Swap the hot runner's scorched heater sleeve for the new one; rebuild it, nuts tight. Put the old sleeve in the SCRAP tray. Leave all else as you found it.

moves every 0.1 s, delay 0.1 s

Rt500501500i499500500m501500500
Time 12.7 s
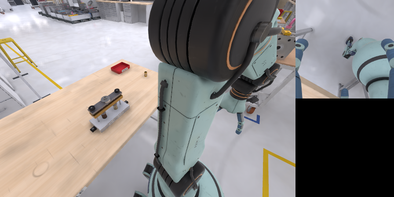C545 R581606325500600499459499409142t500418647i571541647m429541647e513506286 E434545

R500492500t500512500i490494500m510494500
R500480500
R500473499501500500500t500510499i491495499m509495499
R499474499t500507499i491495499m509495499
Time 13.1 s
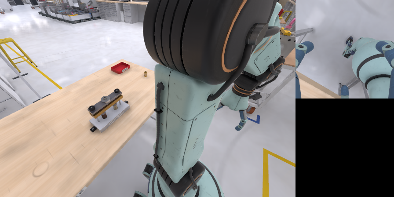C545 R581601325500600500459500409125t500429647i561535647m439535647e512506285 E434545

R500482500500500500500t500506500i490495500m510495500
R500492501t500505500i490494500m510494500
Rt500506500i489494500m511494500
R500500500t500507500i490494500m510494500
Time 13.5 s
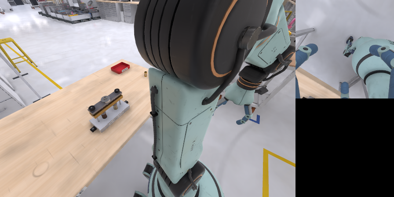C545 R581594325500600500459500409100t500438646i548528647m452528647e509506283 E434545

Rt500508500i490494500m510494500
Rt500509500i490494500m510494500
Rt500509500i490494500m510494500 B500498499
Rt500509500i490494500m510494500 B500494498
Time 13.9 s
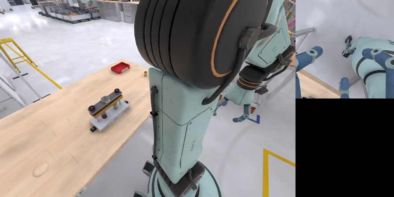C545 R581594325500600500459500409074t500449646i536521647m464521647e509506283 E434545

Rt500511500i491494500m509494500 B500488497
Rt500512500i496497500m504497500 B500482495
Rt500512500i496498500m504498500 B500478493
Rt500503500i497498499m503498499 B501474492
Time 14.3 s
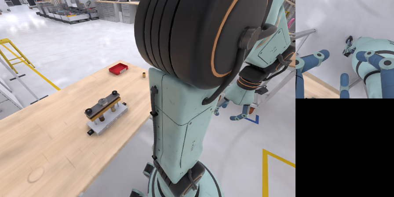C545 R581594325500600500459500409052t500463647i529516647m471516647e509506283 E434545

Rt500512497i481489493m519489493 B501470491
Rt500503499i496498499m504498499 B500467490
Rt500518495i482490492m518490492 B500466490
Rt500499501i509506503m491506503 B500464489
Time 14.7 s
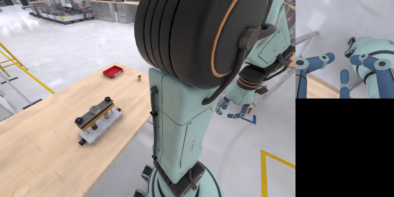C545 R581594325500600500459500409028t500472644i517510643m483510643e509506283 E434545

Rt500497502 B500464489
B500464489
Rt500497501i506503502m494503502 B500465490
B500467490
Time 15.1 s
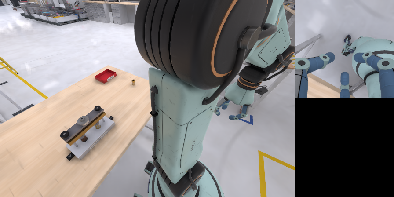C545 R581594325500600500459500409044t500470646i526515646m474515646e509506283 E434545

B501469491
B501474492
B500478493
B500482495
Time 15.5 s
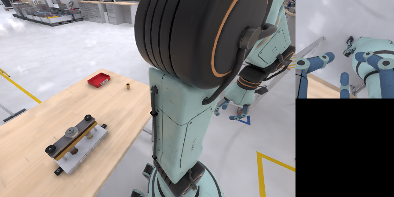C545 R581594325500600500459500409046t500469646i527515647m473515647e509506283 E434545

B500487496
B500493498
hold
hold
